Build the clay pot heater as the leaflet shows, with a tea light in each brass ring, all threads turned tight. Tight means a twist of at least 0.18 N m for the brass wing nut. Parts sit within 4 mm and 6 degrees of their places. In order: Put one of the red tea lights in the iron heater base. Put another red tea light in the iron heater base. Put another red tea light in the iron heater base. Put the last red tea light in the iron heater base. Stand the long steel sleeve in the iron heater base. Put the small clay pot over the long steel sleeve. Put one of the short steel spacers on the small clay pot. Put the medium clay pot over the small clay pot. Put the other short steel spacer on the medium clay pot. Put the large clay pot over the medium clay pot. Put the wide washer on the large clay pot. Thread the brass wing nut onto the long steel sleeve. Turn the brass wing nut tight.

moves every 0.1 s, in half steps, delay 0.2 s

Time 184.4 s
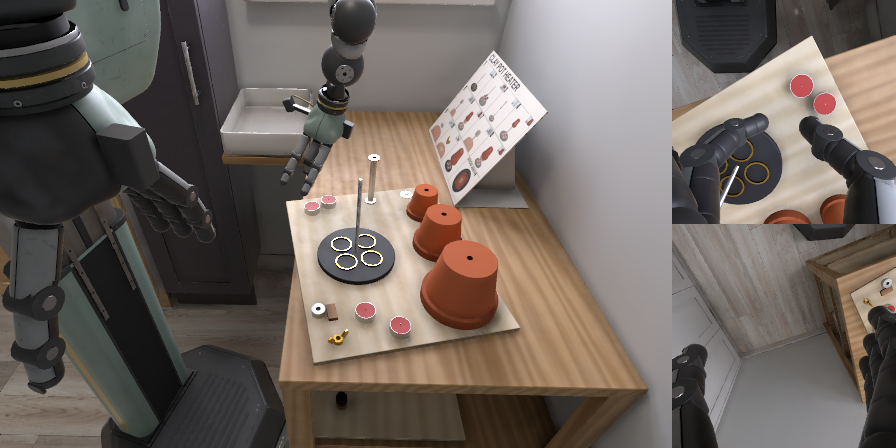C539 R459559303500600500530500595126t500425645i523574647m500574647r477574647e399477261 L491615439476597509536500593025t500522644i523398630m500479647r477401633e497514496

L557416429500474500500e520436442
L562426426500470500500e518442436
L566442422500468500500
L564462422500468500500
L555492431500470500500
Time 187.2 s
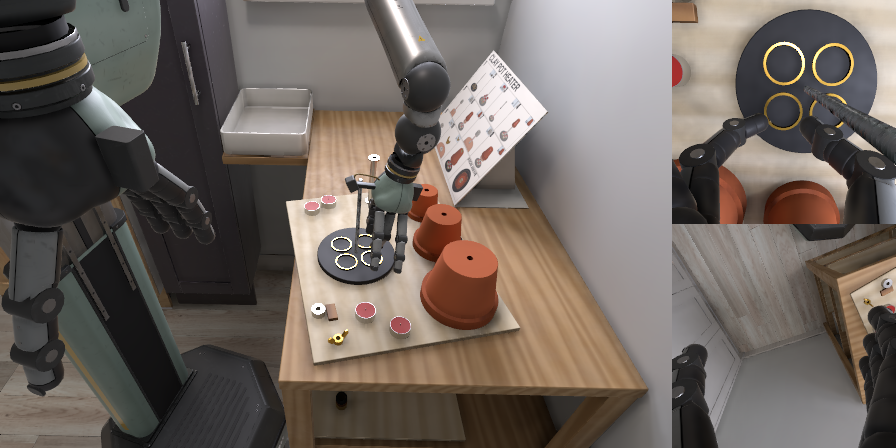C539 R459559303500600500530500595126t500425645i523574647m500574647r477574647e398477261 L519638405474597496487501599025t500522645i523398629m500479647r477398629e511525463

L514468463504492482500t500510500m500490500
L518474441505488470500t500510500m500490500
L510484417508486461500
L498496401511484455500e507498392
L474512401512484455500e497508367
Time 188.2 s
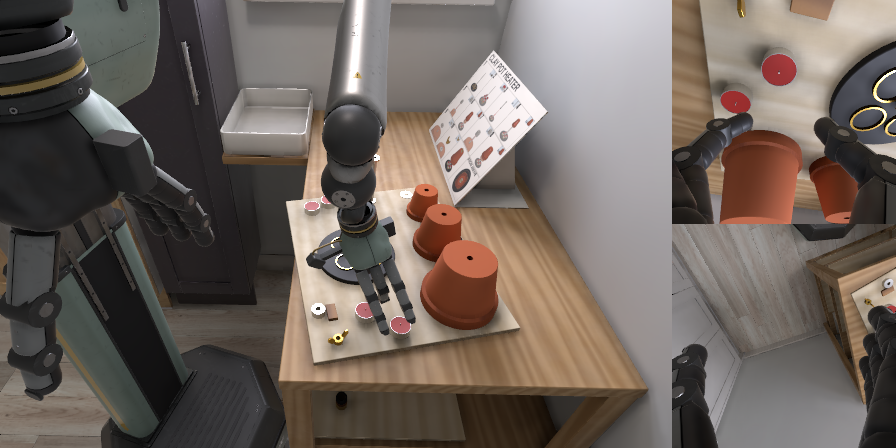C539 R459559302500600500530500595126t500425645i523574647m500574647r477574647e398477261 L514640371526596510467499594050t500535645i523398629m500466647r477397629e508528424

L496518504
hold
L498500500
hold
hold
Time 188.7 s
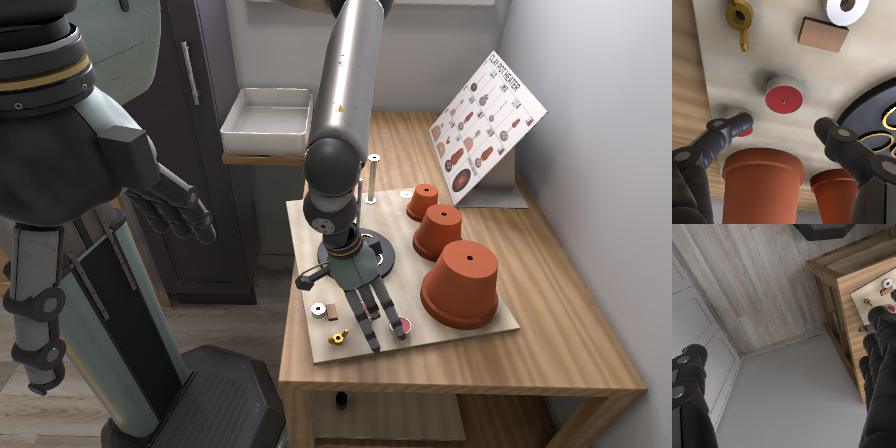C539 R459559303500600500530500595126t500425645i523574647m500574647r477574647e398477261 L513645370527596510467499594050t500535645i523398629m500466647r477397629e507532420

L496500502
L496504500
L494508497
L494508495
L494506495
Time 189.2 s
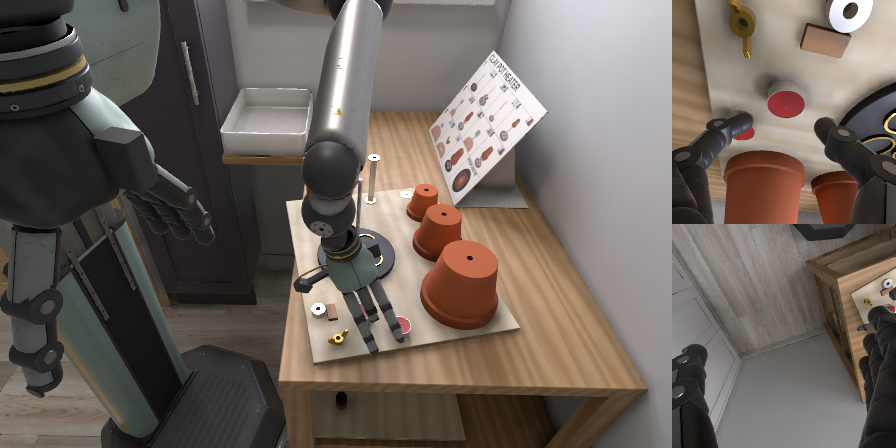C539 R459559303500600500530500595126t500425645i523574647m500574647r477574647e398477261 L512646370527596510467499594050t500535645i523398629m500466647r477397629e506533419

L494506497
L496508500
L498510500498500500500
L498510502
L498510504t500499500m500502500
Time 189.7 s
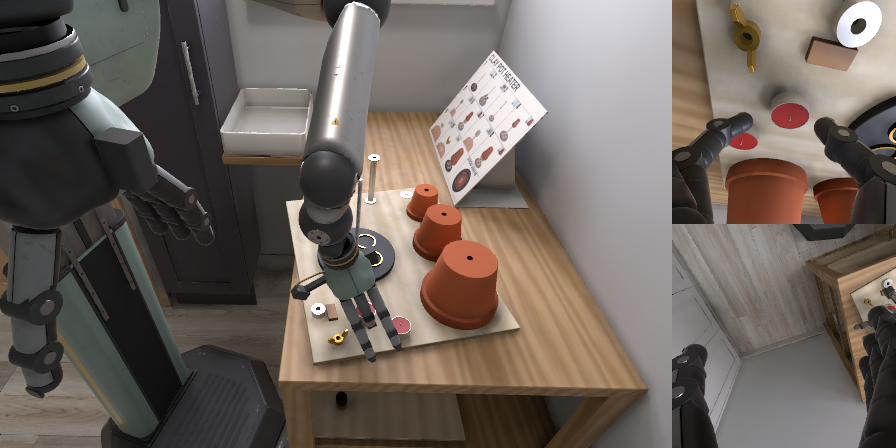C539 R459559302500600500530500595126t500425645i523574647m500574647r477574647e398477261 L511649368527596510467500594050t500535645i523398629m500466647r477397629e505535418

L498510502t500495500m500505500
L498510502t500492500m500509500
L498510502t500489500m500511500
L500508504t500498500m500504499r500501501
L500504504t500493499i500504503m500510497r500503503
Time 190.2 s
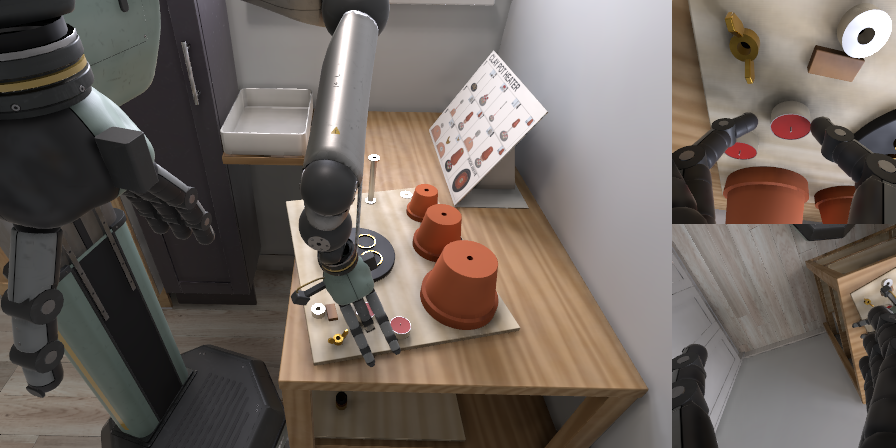C539 R459559302500600500530500595126t500425645i523574647m500574647r477574647e398477261 L511652368527596509467500594037t500529645i523398629m500474647r477397629e505537418

Lt500499500i500499500m500502500r500499500
Lt500500501i500499499m500500501
Lt500495499i500500501m500506499r500501501
L498496502t500490497i500505504m500514495r500505504
L497480506t500498500i500499500m500500501r500499499
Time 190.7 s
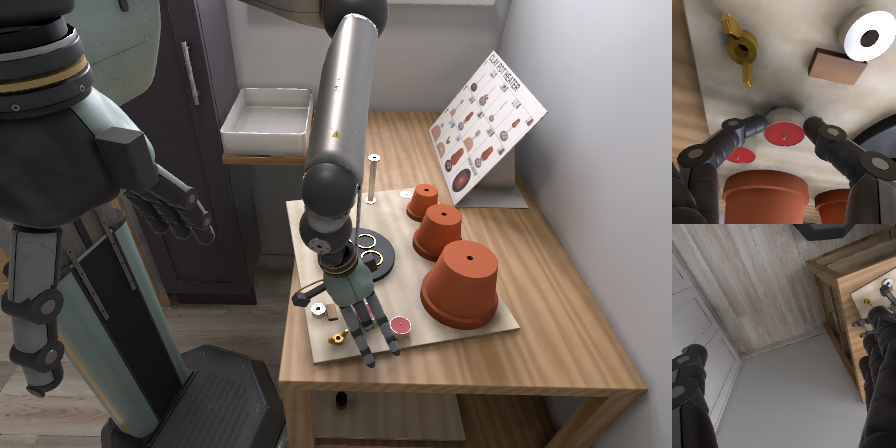C539 R459559302500600500530500595126t500425645i523574647m500574647r477574647e398477261 L511653368527596509467500594028t500525645i523398630m500479646r477398630e505538418

L497462514t500498500i500499499m500501501r500498498e509472509
L492448537t500503502i500496497m500492503e517460530
L486442565t500502501r500496496e523458555
L483452591e523462573
L479468606e520470582
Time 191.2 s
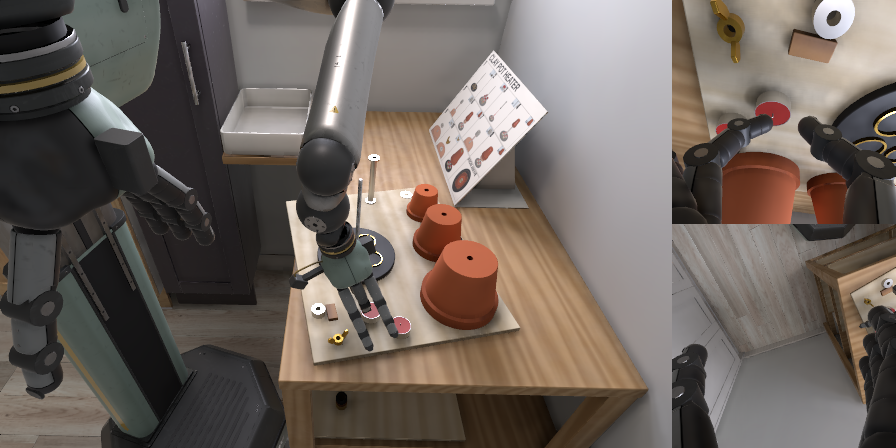C539 R459559302500600500530500595126t500425645i523574647m500574647r477574647e398477261 L509642376528596509467500594023t500522645i523397629m500481646r477401632e508530425

L477486606r500498498
L479502594502498500500
L485514567
L490520543r500498498
L494512520
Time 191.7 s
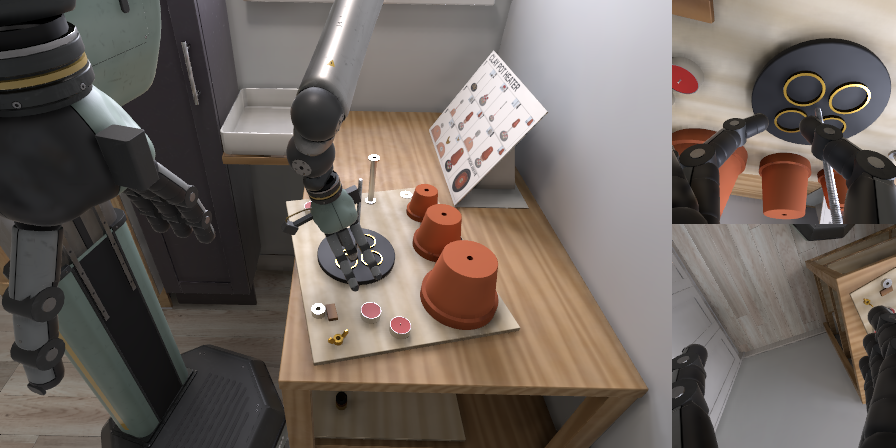C539 R459559303500600500530500595126t500425645i523574647m500574647r477574647e398478261 L505640400528596509467500594025t500522645i523397629m500479647r477402633e512527445

Lr500495495
L498500502
hold
hold
hold
L499484488500504500500t500504500m500496500
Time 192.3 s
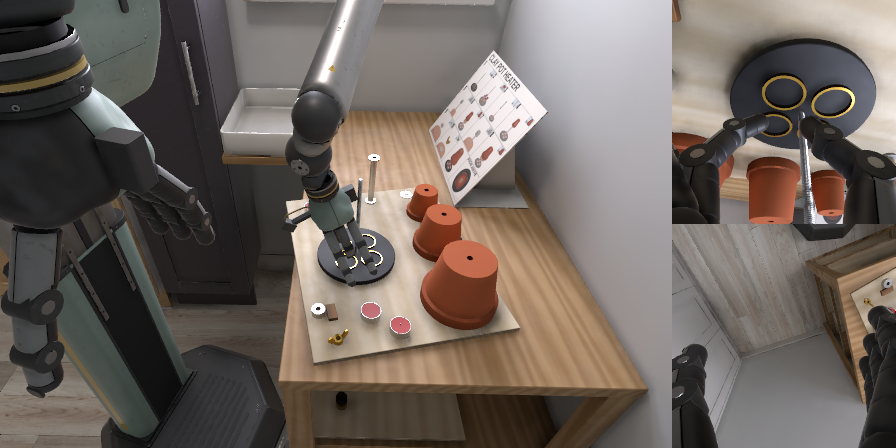C539 R459559302500600500530500595126t500425645i523574647m500574647r477574647e398478261 L504642402528596510467500594025t500522645i523397629m500479647r477402633e512528447

L499470468500510500500t500507500m500493500
L506472438500514500500t500510500m500490500e498482456
L514484415500518500500t500510500m500490500e494488437
L524498402500520500500e489500429
L530510400498520500500e487508432
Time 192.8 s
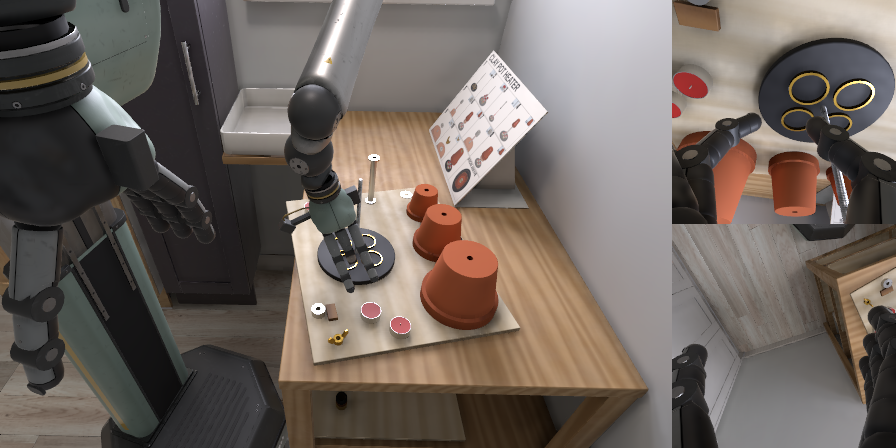C539 R459559303500600500530500595126t500425645i523574647m500574647r477574647e398477261 L506637390528596507476500597042t500531645i523397629m500470647r477402633e511525438

L532520417498514500500e486518442
L532524439498508498500
L521528466498504500500
L509526489
L502514500
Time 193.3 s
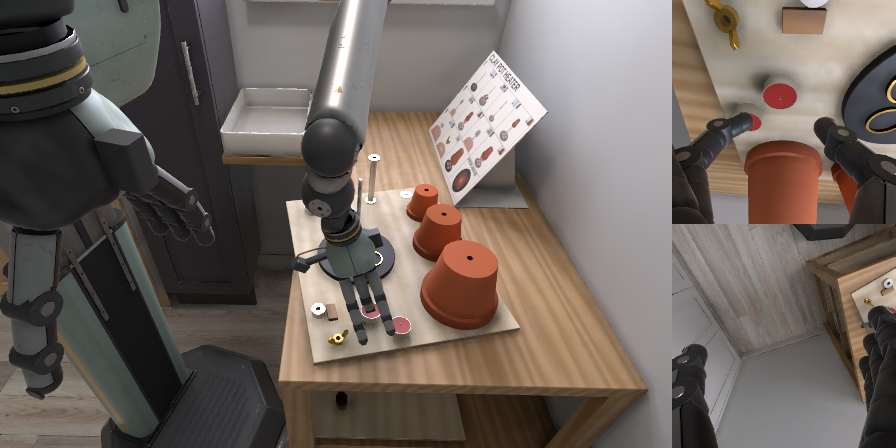C539 R459559302500600500530500595126t500425645i523574647m500574647r477574647e398477261 L514643370529596504487500599050t500535645i523397629m500467647r477402633e508529424

hold
L498498502
hold
L498500502
L496502502
L496506502
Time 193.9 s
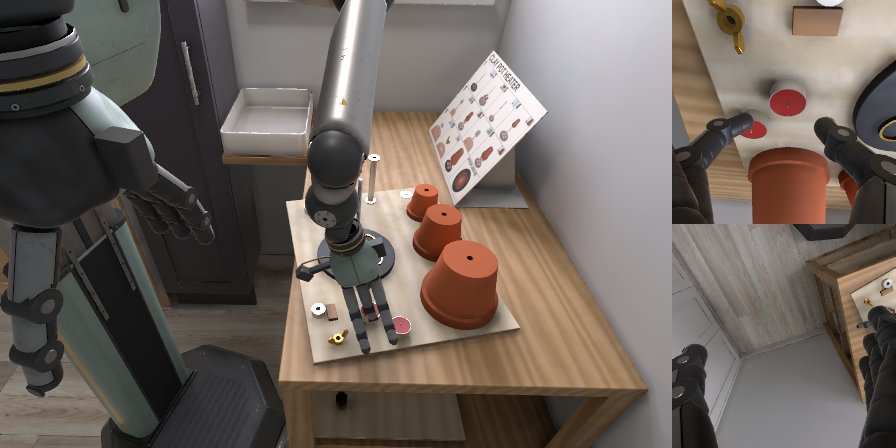C539 R459559302500600500530500595126t500425645i523574647m500574647r477574647e398477261 L514645370529596504487500599050t500535645i523397629m500467647r477402633e508530424

L496508500
L496508500
L496508500
L496510502
L498510502
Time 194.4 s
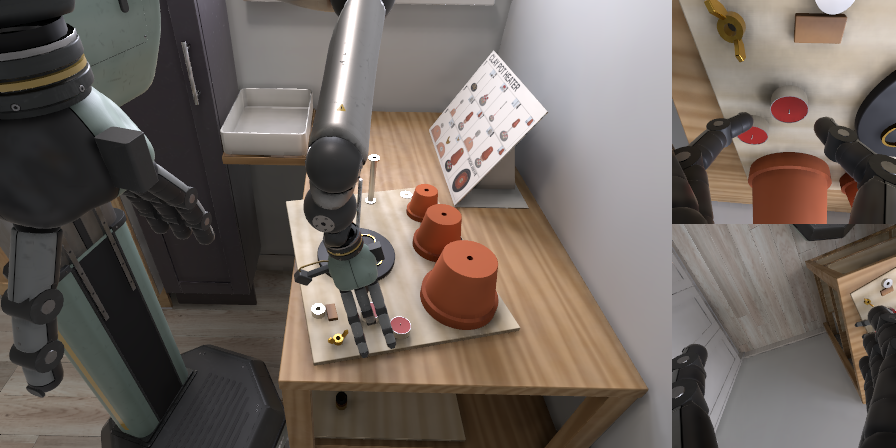C539 R459559302500600500530500595126t500425645i523574647m500574647r477574647e398477261 L513647369529596504487500599050t500535645i523397629m500467647r477402633e507532423

L498508502
L498508502
L498510504t500498500m500502500
L500510504500502498500t500495500m500505500
L500508502t500492500m500509500
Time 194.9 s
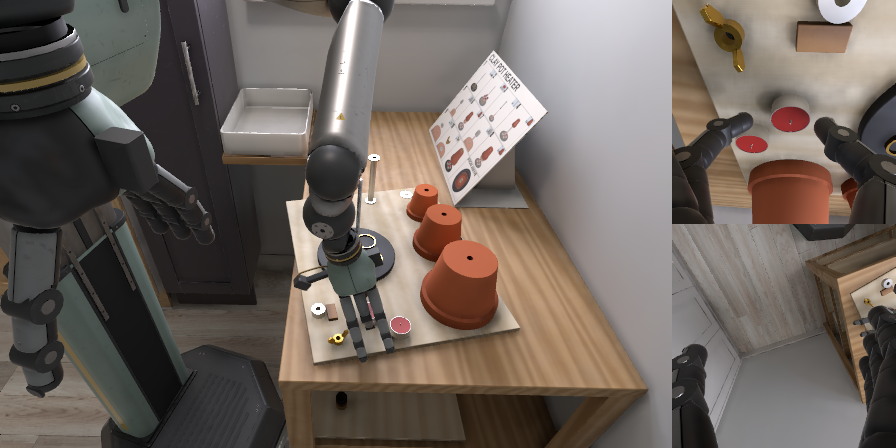C539 R459559302500600500530500595126t500425645i523574647m500574647r477574647e398477261 L513650369529596504487500599050t500535645i523397629m500467647r477402633e507535422

L498508502t500489500m500511500
L498508502t500496499i500501501m500505499r500496496
Lt500499500i500501500m500501500r500495496
L500502502t500498500m500502500
Lt500499500m500502500
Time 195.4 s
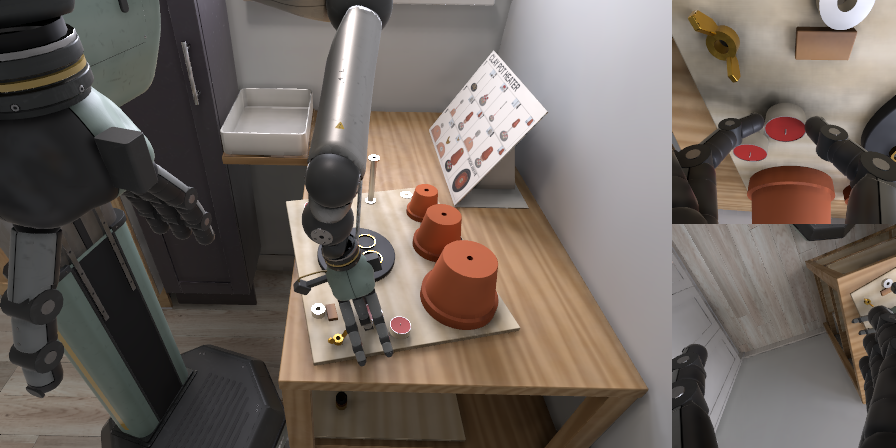C539 R459559302500600500530500595126t500425645i523574647m500574647r477574647e398477261 L513652369530595504488500599031t500526645i523397629m500477646r477402633e506536422

Lt500494498i500499499m500510497r500499499
Lt500498500i500496496m500502500r500498498
Li500496496m500503500r500499499
Lt500496500i500498498m500505499r500501500
Lt500493498i500502502m500510497r500504504
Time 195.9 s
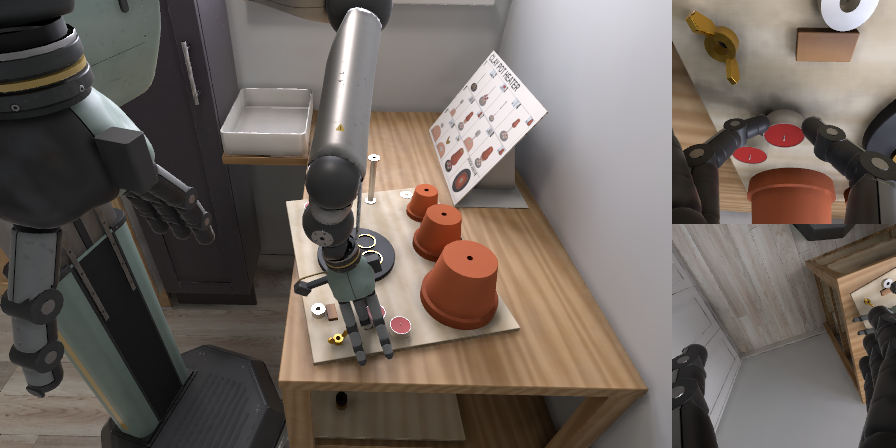C539 R459559302500600500530500595126t500425645i523574647m500574647r477574647e398477261 L513653369530595504488500599024t500523644i523402633m500481645r477400631e506536422

Lt500501501i500495496m500498501r500497497
Lt500498500i500495495m500500501r500496496
Lt500496499i500499499m500503499r500500499
Lt500502501i500497497m500495501r500497497
hold
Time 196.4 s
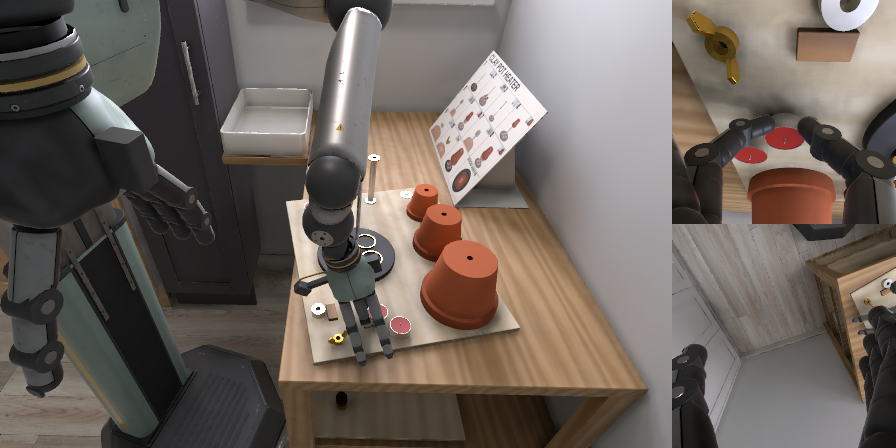C539 R459559302500600500530500595126t500425645i523574647m500574647r477574647e398477261 L513653369530595504488500599019t500521644i523400631m500484646r477400631e506536422

Lr500497498
Lr500498499
Lt500501500
hold
hold
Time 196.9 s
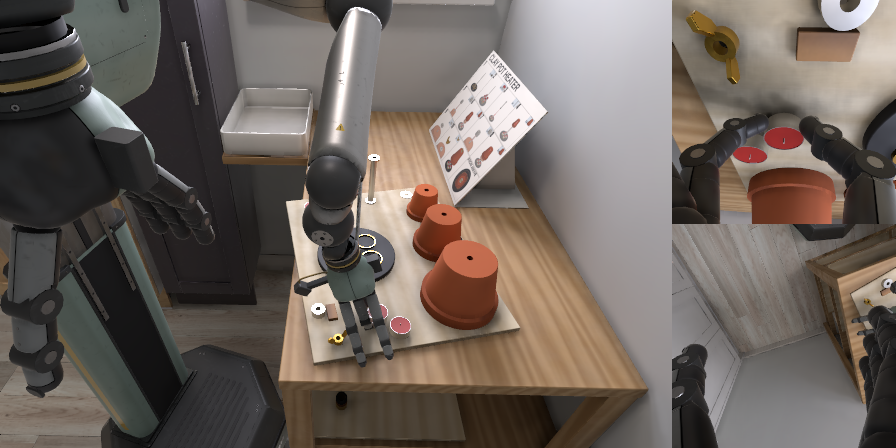C539 R459559302500600500530500595126t500425645i523574647m500574647r477574647e398477261 L513653369530595504488500599025t500522645i523398629m500479647r477397629e506536422

L503482506500504500500t500503500m500497500
L511468509500508500500t500507500m500493500e509472513
L519466510500518502500t500510500m500490500e510464517
L521476508500524502500t500510500m500490500
L518490504500522500500
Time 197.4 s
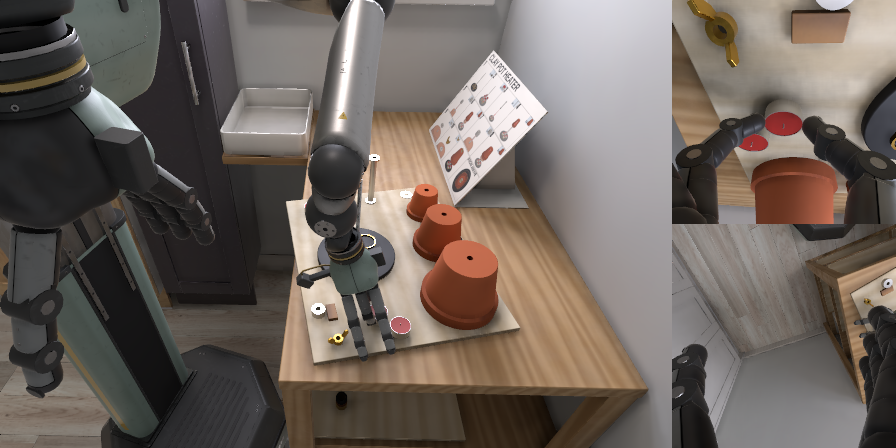C539 R459559302500600500530500595126t500425645i523574647m500574647r477574647e398477261 L516648370529596501495500600036t500528645i523397629m500474647r477397629e508531424

L510502501500516500500
L502504500500510500500
L500500502
Lt500501500
hold
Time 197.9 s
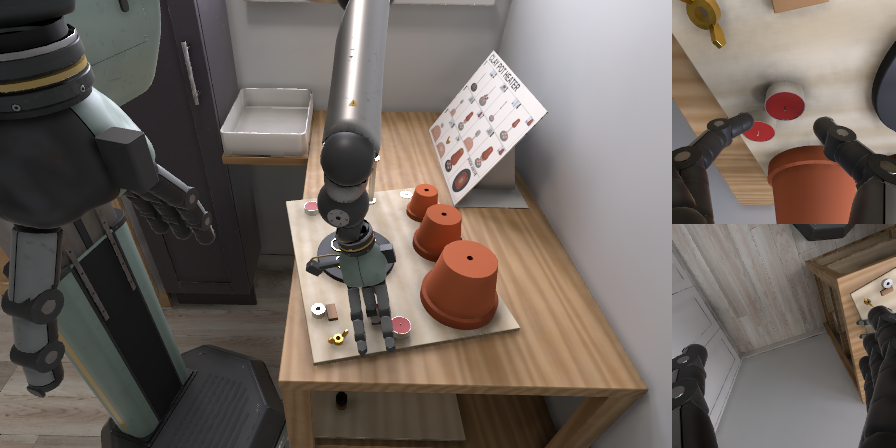C539 R459559302500600500530500595126t500425645i523574647m500574647r477574647e398477261 L519647370529596498508500600049t500534645i523397629m500467647r477397629e509529427

hold
L498504502
L498508500
L498508500
L500508502
L500508502498500500500
L498508502
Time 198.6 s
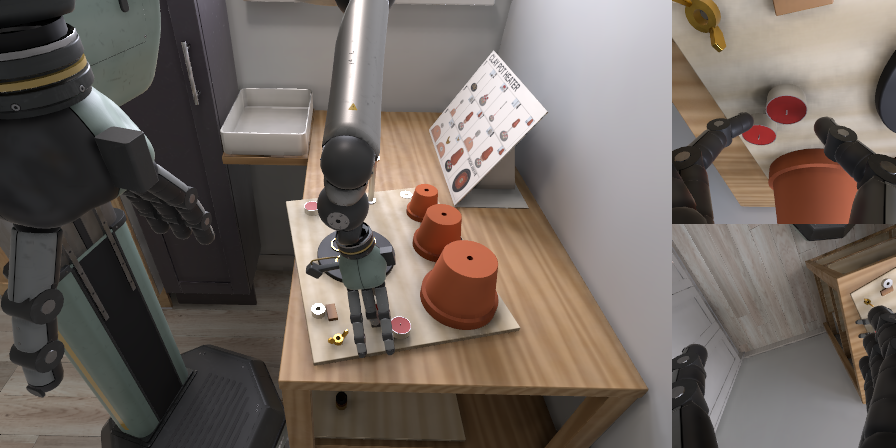C539 R459559302500600500530500595126t500425645i523574647m500574647r477574647e398477261 L518649369529596498508500600050t500535645i523397629m500467647r477397629e508531426

L498508504
L498510504t500498500m500502500e499516506
L498508502t500495500m500505500
L498508502t500491500m500509500
L500508502t500489500m500511500
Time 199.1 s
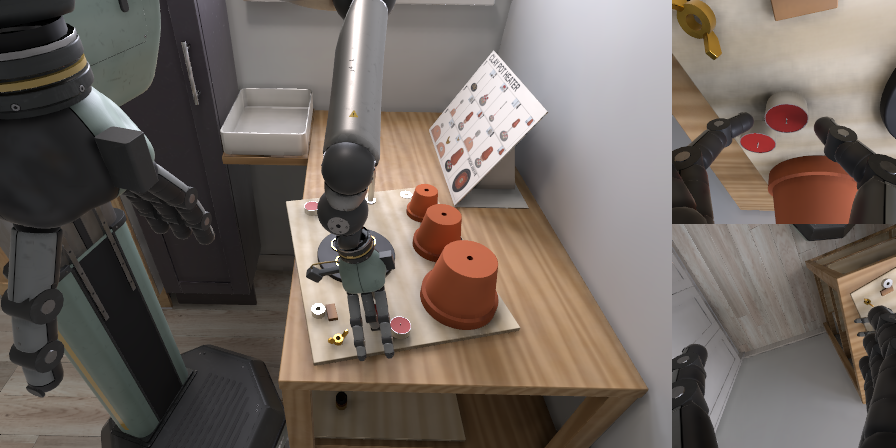C539 R459559302500600500530500595126t500425645i523574647m500574647r477574647e398477261 L518652369529596497508501600049t500534645i523397629m500468647r477397629e508534427

L500508502t500496499i500501501m500505499
Lt500499500i500500501m500501500
L498502502t500495499i500501501m500508498r500501501
Lt500490497i500506505m500515495r500504504
Lt500486496i500508506m500520493r500508506
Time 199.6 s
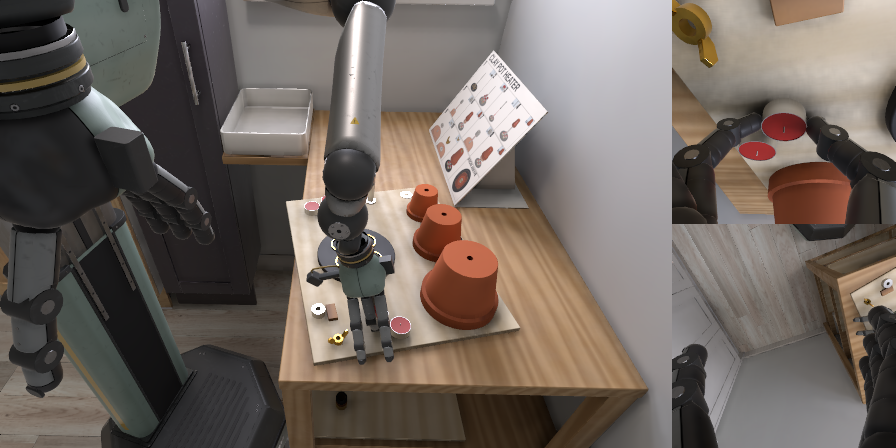C539 R459559302500600500530500595126t500425645i523574647m500574647r477574647e398477261 L519654369529596497508500600035t500528645i523397629m500474647r477397629e508535426

L498496504i500507505r500507506
L498482504i500504503m500519494r500506505
L498466504500498500500i500502501r500507505
L491456513500490500500
L479452526500480500500
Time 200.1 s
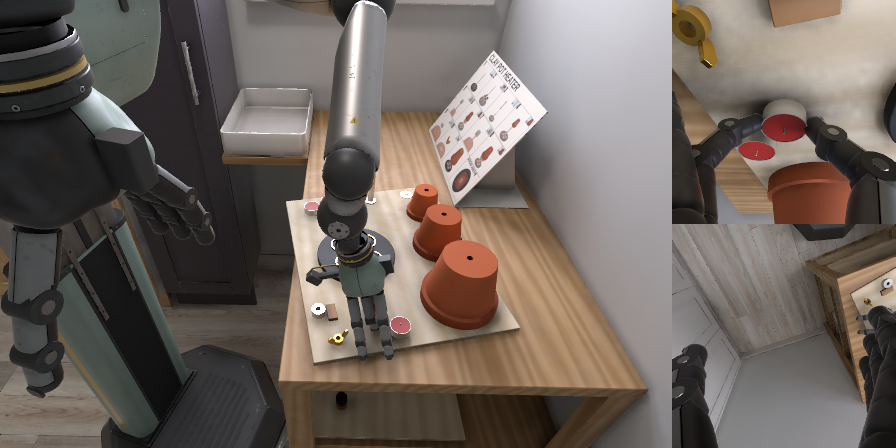C539 R459559302500600500530500595126t500425645i523574647m500574647r477574647e398477261 L518652369529596497508501600032t500526645i523411640m500476646r477405636e508533427

L463454551500466500500i500498499r500505503e506478519
L451462571500458500500r500506503
L451476590502458500500
L460490597502462500500r500505503
L471502592502476502500r500505502
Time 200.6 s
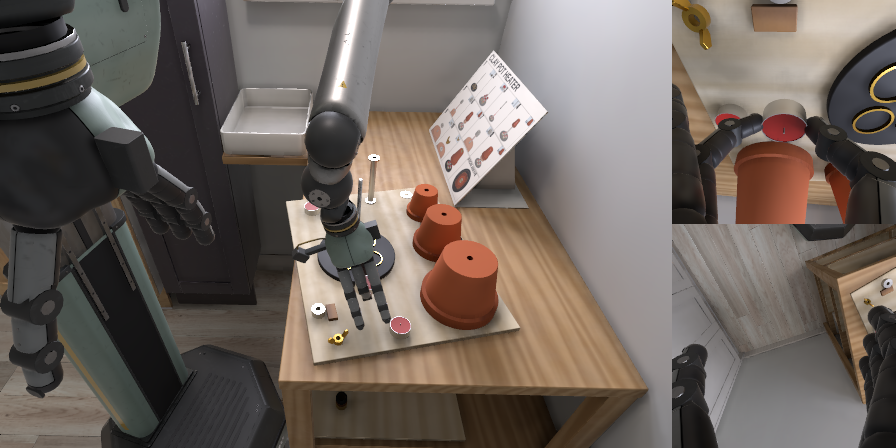C539 R459559302500600500530500595126t500425645i523574647m500574647r477574647e398477261 L510641382529596505481501598032t500526645i523413641m500476646r477415642e511528435

L482510579500490502500e503500553
L490518555e500504536
L495520532r500502501e500512524
L497512514
hold
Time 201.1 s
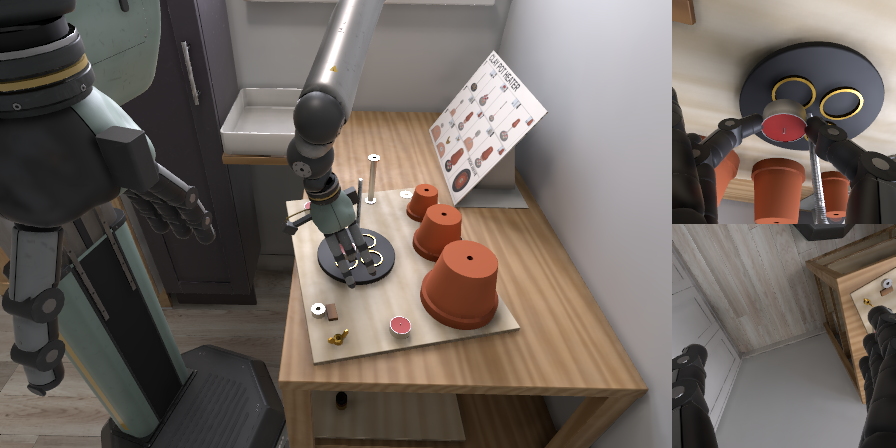C539 R459559303500600500530500595126t500425645i523574647m500574647r477574647e398478261 L504643401527596509466500594032t500526645i523412640m500476646r477421644e511530448

hold
L498500502
hold
hold
hold
hold
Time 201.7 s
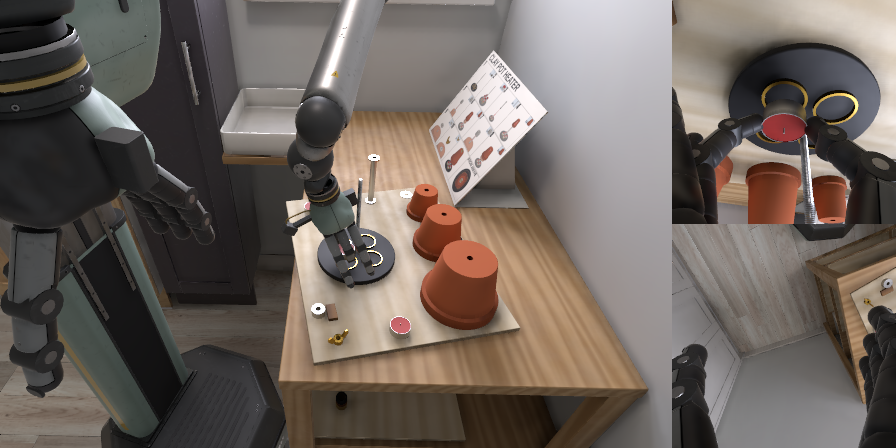C539 R459559302500600500530500595126t500425645i523574647m500574647r477574647e398477261 L504644402527596509467500594032t500526645i523412640m500476646r477422645e511531448

R498498502
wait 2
L502512504
L504524504
L504526504
L500518502
L498514502
L498512502
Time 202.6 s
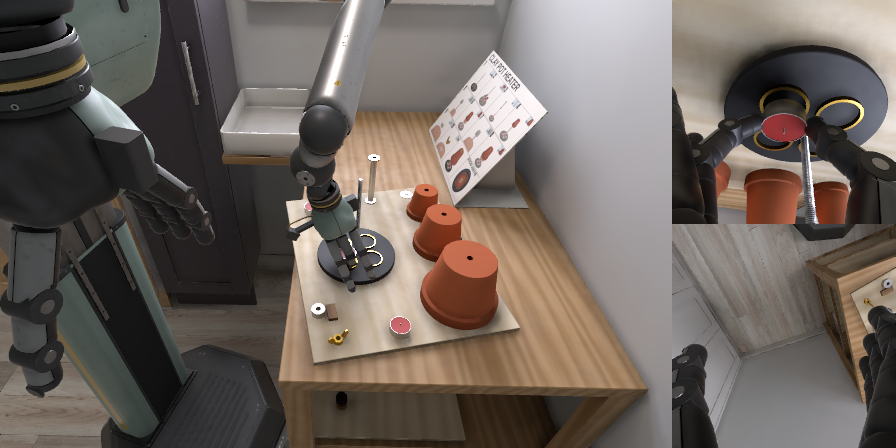C539 R459559302500600500530500595126t500425645i523574647m500574647r477574647e398477261 L505649403527596510466500594032t500526645i523412640m500476646r477422645e511534448

L498508502
hold
hold
Lt500490497m500514496
L500498502t500497499m500505499
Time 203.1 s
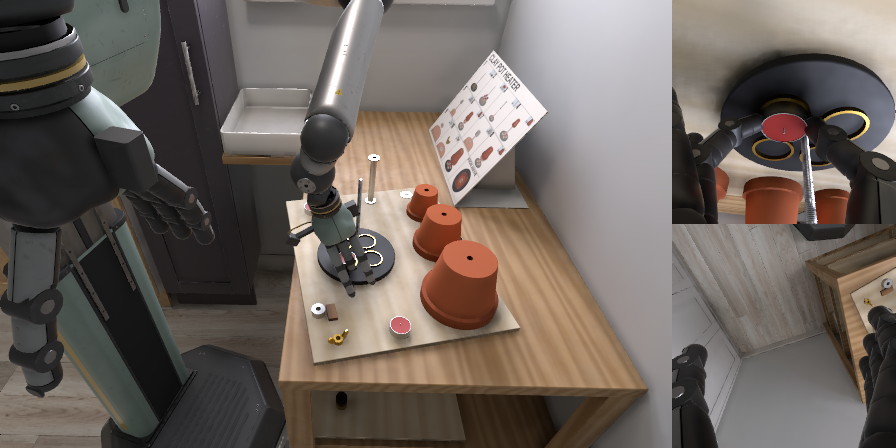C539 R459559302500600500530500595126t500425645i523574647m500574647r477574647e398477261 L505651402527596509467500594032t500526645i523412640m500476646r477422645e511535448

Lt500501500m500499500
hold
L498498502t500501500
L498496502t500501500m500500499
L498486502t500503500m500498500
L498474504t500507500i500495497m500493500r500492496
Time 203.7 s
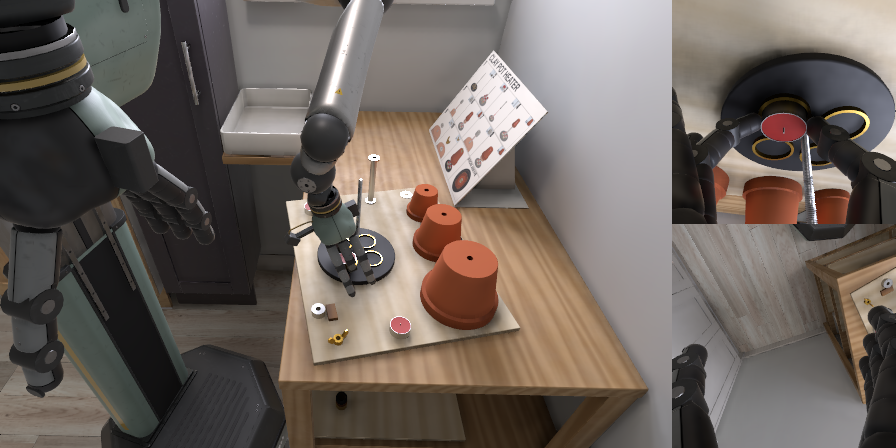C539 R459559302500600500530500595126t500425645i523574647m500574647r477574647e398477261 L505651402527596509467500594036t500528645i523412640m500474646r477422645e511535448

L500466504t500507500i500494496r500485491
L500466502t500505500i500489491r500484490e502474498
L498478500i500491493r500485490
Li500492493r500488492
L498498502i500495495r500492494
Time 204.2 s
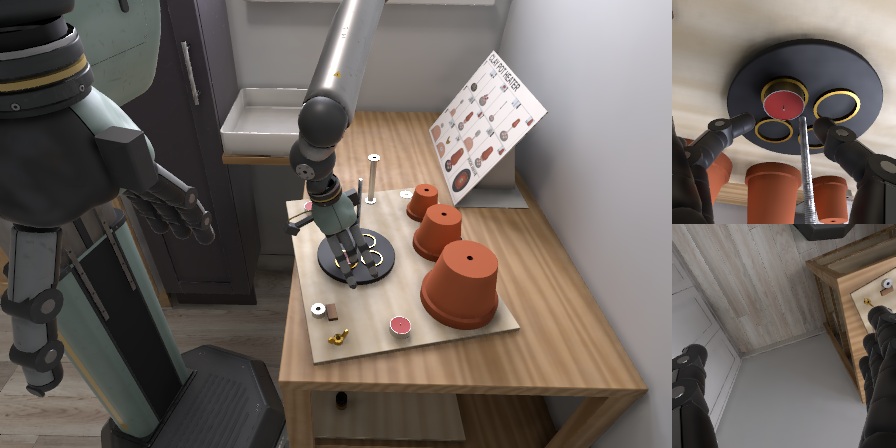C539 R459559302500600500530500595126t500425645i523574647m500574647r477574647e398477261 L505644403527596509467500594049t500534645i523403634m500468646r477406636e511530449

hold
L498496500i500496496r500498498
L495486487500502500500i500496496
L495476469500504500500
L498474440500518498500
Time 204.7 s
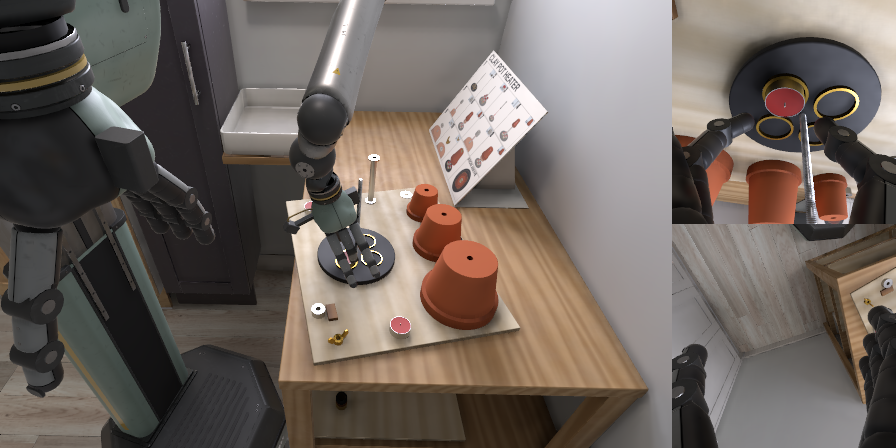C539 R459559303500600500530500595126t500425645i523574647m500574647r477574647e398477261 L505642401527596509467500594049t500535645i523402633m500467646r477398630e511529448

L504478416500532498500
L520484399500542500500i500496496e492486437
L538490397500550500500e493482447
L558502405500552500500e496492463
L570514419500552500500i500494494e495500471
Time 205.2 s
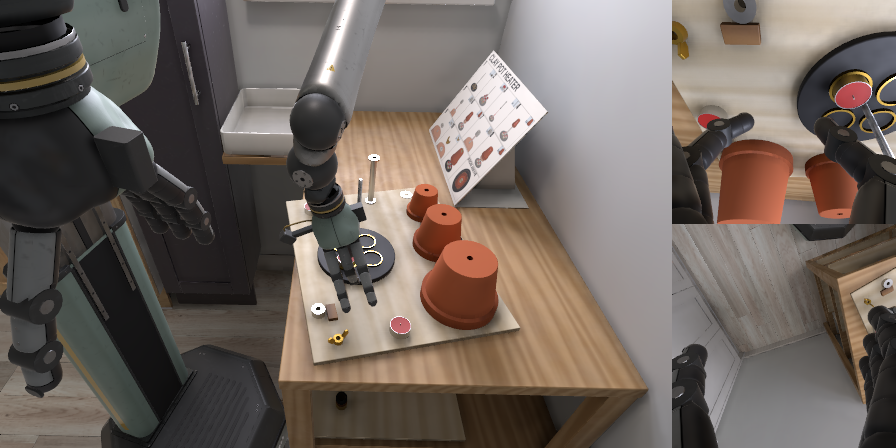C539 R459559302500600500530500595126t500425645i523574647m500574647r477574647e398477261 L509638378529596501497500600049t500535645i523402633m500467646r477398629e510526433

L574524439498548500500e496504481
L568532461498540500500
L546536478498528500500i500496496
L525532492498516498500
L508518501
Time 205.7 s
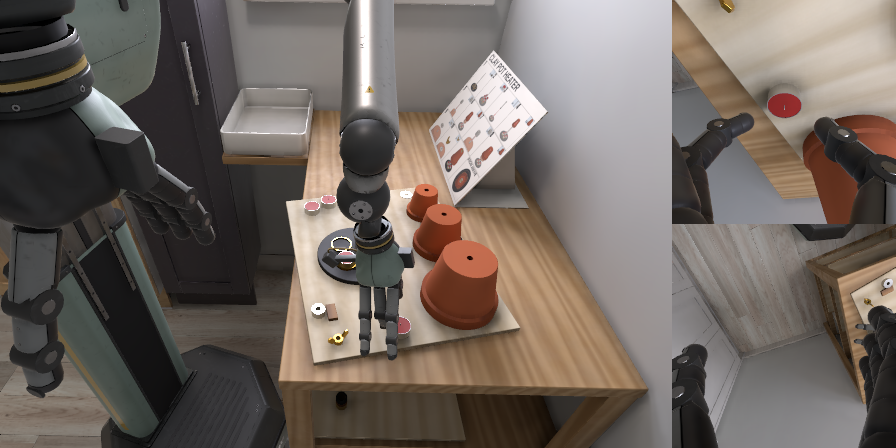C539 R459559302500600500530500595126t500425645i523574647m500574647r477574647e398477261 L527645363527596491536499593049t500535645i523401632m500467646r477398629e509528427

L502506504
L498500504498500500500
Li500496496
hold
L500502504
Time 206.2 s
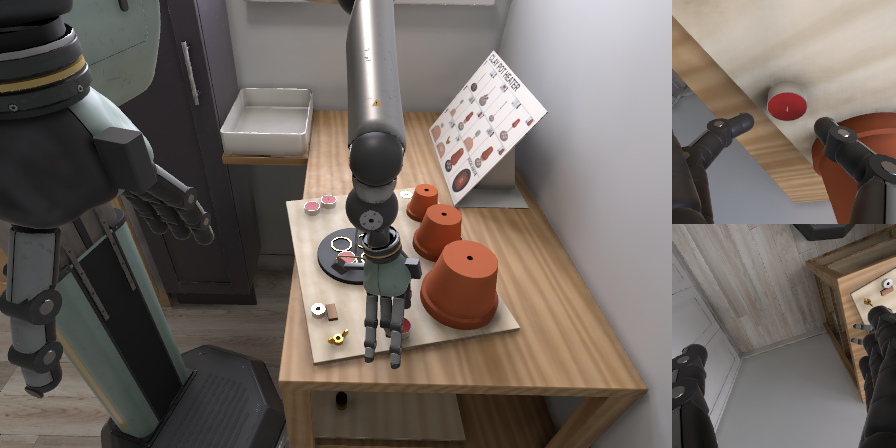C539 R459559302500600500530500595126t500425645i523574647m500574647r477574647e398477261 L528647362527596489539500592049t500535645i523402633m500467646r477398629e509530428

L500506504
L498508504i500496496
L498508504e499516506
L500508504e499522508
L500508504e499522510
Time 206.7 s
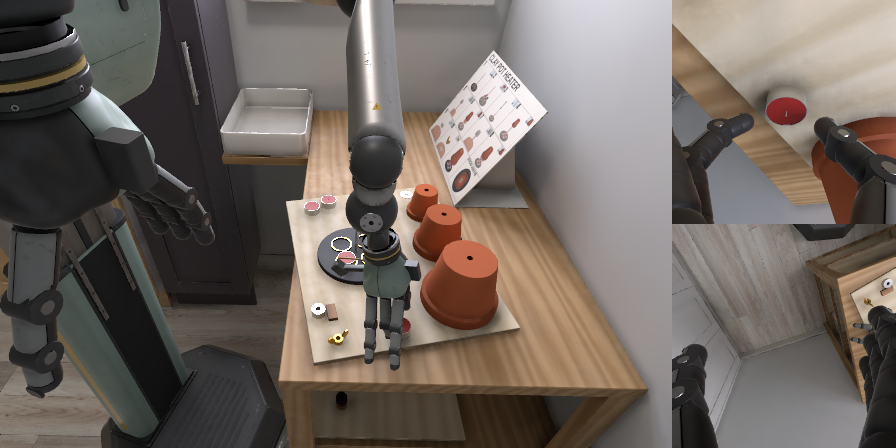C539 R459559302500600500530500595126t500425645i523574647m500574647r477574647e398477261 L528649362527596489539500592049t500535645i523402633m500467646r477398629e509532428

L498508502i500496496
L498508502500500502500t500498500i500495496m500501500
L498508502t500495500m500504500
L498508502t500492500m500508500
L498508502t500489500m500511500
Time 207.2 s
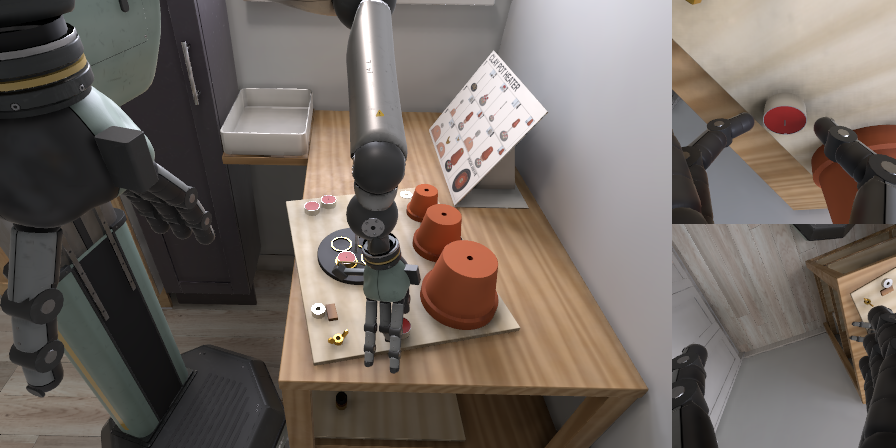C539 R459559302500600500530500595126t500425645i523574647m500574647r477574647e398477261 L528652363526596489538500592047t500533645i523400632m500468646r477398629e509535429

L498508502t500497500i500499499m500504500r500501501
Li500499499m500499500r500499500
Lt500496499m500506499r500501501
Lt500491497i500502502m500514496r500505504
Lt500486496i500505504m500520494r500508506
